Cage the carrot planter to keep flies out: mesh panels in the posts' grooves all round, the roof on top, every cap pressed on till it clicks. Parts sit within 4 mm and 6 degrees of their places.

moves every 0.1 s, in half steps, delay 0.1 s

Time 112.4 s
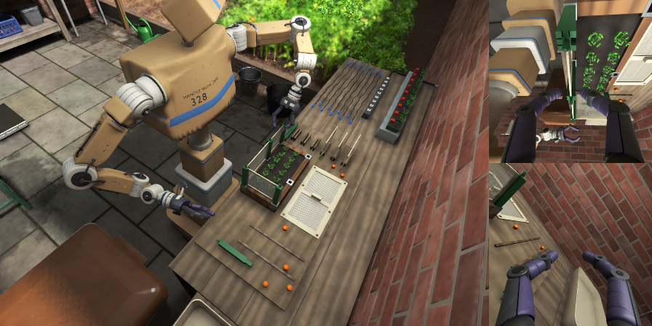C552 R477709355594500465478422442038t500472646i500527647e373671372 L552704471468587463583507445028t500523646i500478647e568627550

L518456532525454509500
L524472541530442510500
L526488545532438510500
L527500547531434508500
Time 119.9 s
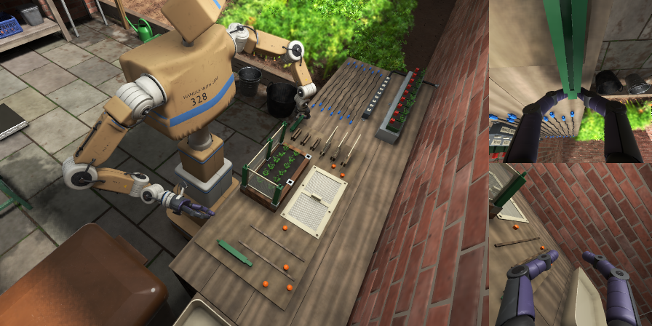C552 R477709355594500465479422442038t500472646i500527647e373671372 L604761552528587541418500557012t500518645i500489645e565655547

Lt500507500i500489500
Li500490501
Lt500501500
Lt500499501
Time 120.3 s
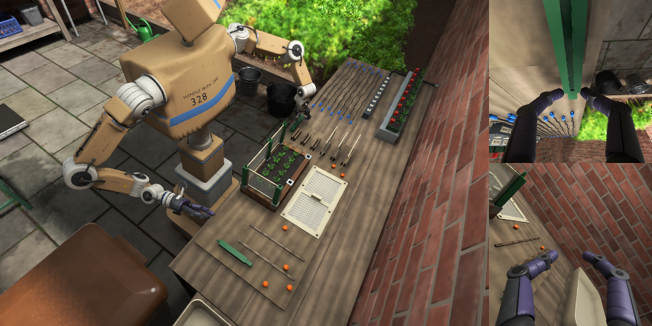C552 R477709355594500465479422442038t500472646i500527647e373671372 L604761552528587541418500557028t500524645i500480646e565655547

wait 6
L498498500
hold
hold
hold
L498484500t500505500i500494501
L496470499
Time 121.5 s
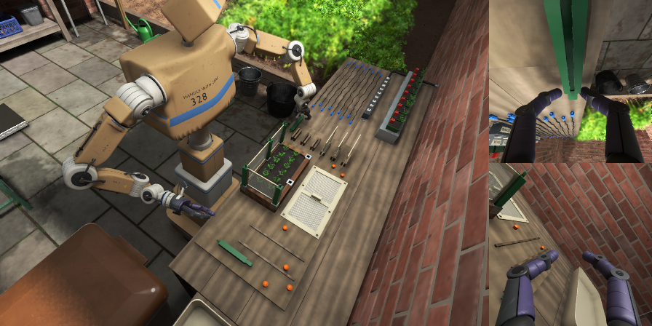C552 R477709355594500465479422442038t500472646i500527647e373671372 L604761552528587541418500557027t500523646i500479646e565654547

L495450495
L490440483498500500500i500498500
L472444455498500502500
L452454428498500502500e512480470
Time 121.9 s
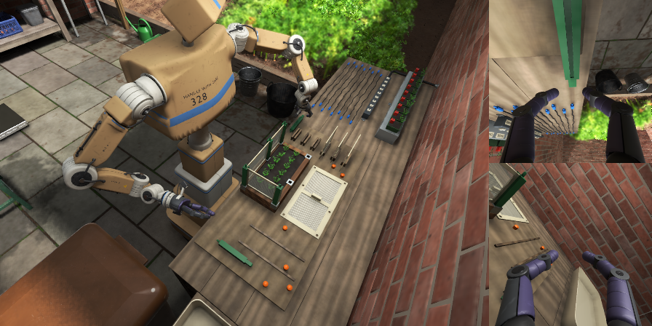C552 R477709355594500465479422442038t500472646i500527647e373671372 L603751549528587540418500557038t500528646i500473647e566648551

L445470421e513492450
L446486429502498500500
L459504453504498497500
L477514477
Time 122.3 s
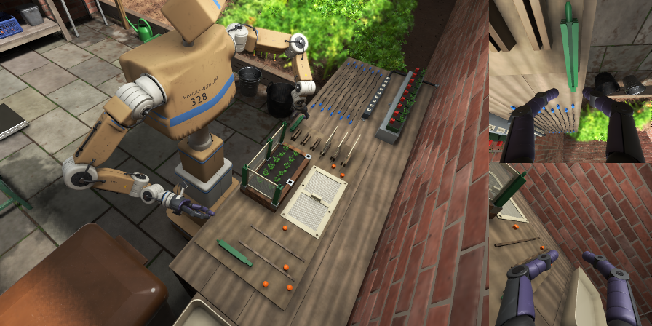C552 R477709355594500465479422442038t500472646i500527647e373671372 L593746535528587540418500557038t500528646i500473647e568647544

L491512493
hold
hold
hold
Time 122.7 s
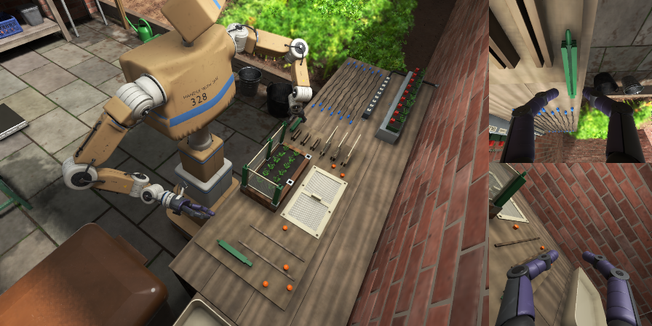C552 R477709355594500465479422442038t500472646i500527647e373671372 L590749532528587541418500557038t500528646i500473647e568650539

L498506502
L498518502
L498532502
L498540502500498500500
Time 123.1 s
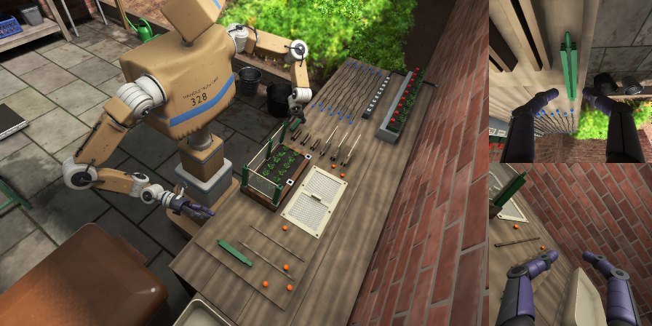C552 R477709355594500465479422442038t500472646i500527647e373671372 L590752532528587541418500557038t500528646i500473647e567651539

L499538504
L498528502t500494500i500506500
L498522502498500500500t500488500i500512500
L498518500t500488500i500512500
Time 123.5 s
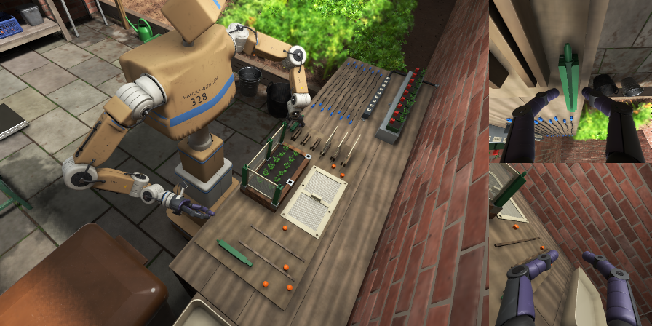C552 R477709355594500465479422442038t500472646i500527647e373671372 L590760532528587541417500556028t500522646i500477647e566657536

L498508500t500495499i500507498
Lt500484493i500524489
Lt500473485i500538477
Lt500472484i500539476
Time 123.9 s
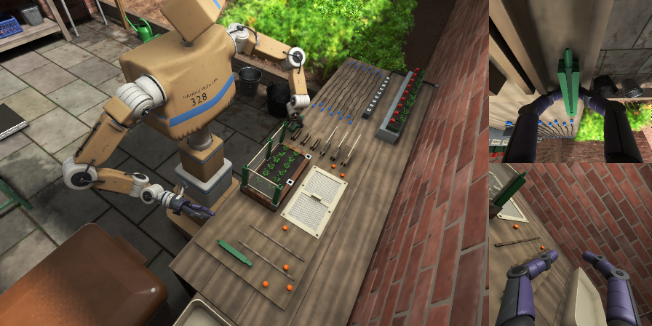C552 R477709355594500465479422442038t500472646i500527647e373671372 L590761532528587541417500556015t500516645i500484645e566658536

Lt500477489i500532483
Lt500483493i500524489
Lt500482492i500525488
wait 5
L498484502
L498468502
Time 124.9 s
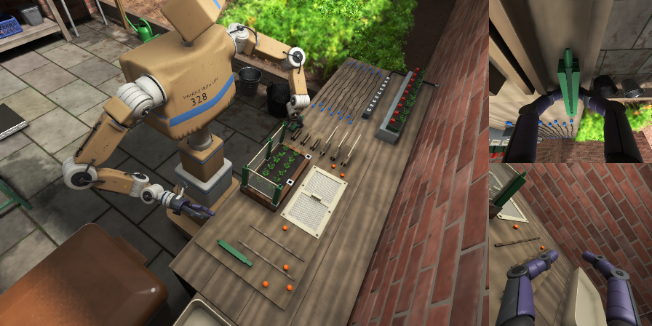C552 R477709355594500465479422442038t500472646i500527647e373671372 L590760532528587541417500556016t500516645i500484645e566657536

L498448500
L497434492498500502500e512456513
L494430469489500508500t500478489i500531484
L488428441480500513500t500474487i500536480
